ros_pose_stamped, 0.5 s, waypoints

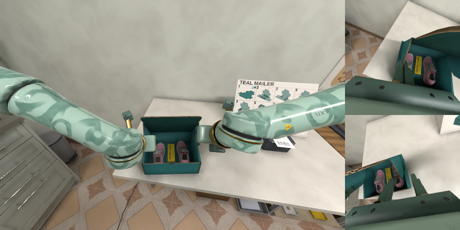R 445 -117 1058, 60 7 -80, -1 -99 -10, 45. L 461 110 1019, 68 2 -74, 4 -100 2, 2. Base. Head 0 38. Camera 150 1 1394, 79 0 -61, 0 -100 0
right_pose: {position: {x: 0.4452, y: -0.1168, z: 1.0576}, orientation: {x: -0.948, y: 0.023, z: -0.315, w: 0.047}}
right_gripper: {position: 0.0452}
left_pose: {position: {x: 0.4609, y: 0.1102, z: 1.0186}, orientation: {x: -0.932, y: -0.023, z: -0.362, w: 0.000}}
left_gripper: {position: 0.0020}
base: {forward: 0.0000, left: 0.0000, turn_left: 0.000}
head: {pan: -0.002, tilt: 0.662}

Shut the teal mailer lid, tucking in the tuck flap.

right_pose: {position: {x: 0.4469, y: -0.1607, z: 1.0919}, orientation: {x: -0.888, y: 0.264, z: -0.162, w: 0.341}}
left_pose: {position: {x: 0.4614, y: 0.1095, z: 1.0183}, orientation: {x: -0.932, y: -0.025, z: -0.362, w: 0.000}}
left_gripper: {position: 0.0001}
head: {pan: 0.000, tilt: 0.664}
